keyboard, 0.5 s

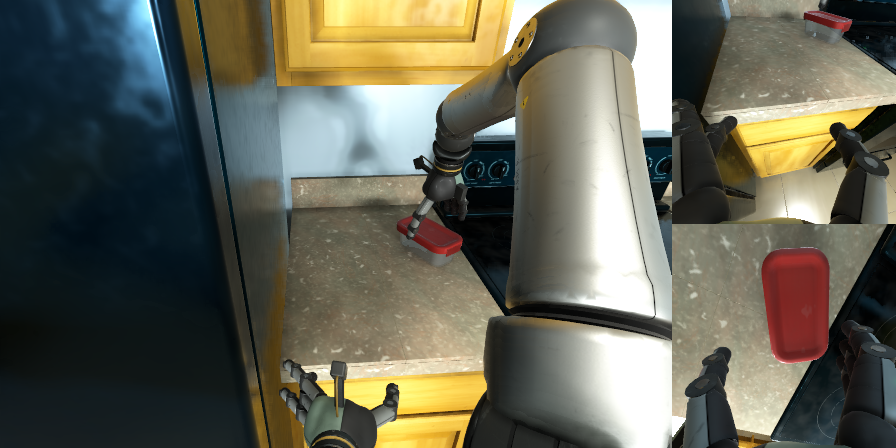R 234 415 738, 1 98 22, 83 -13 55, 126, tips 0 -73 145, 23 72 147, 0 72 147, -23 72 147. L 23 496 356, 16 42 89, 99 0 -17, 109, tips 0 64 145, 23 -99 132, 0 -63 147, -23 -102 129. Camera 1453, 0 50 87, 100 0 0

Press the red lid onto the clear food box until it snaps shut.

R> a15 r10 s66
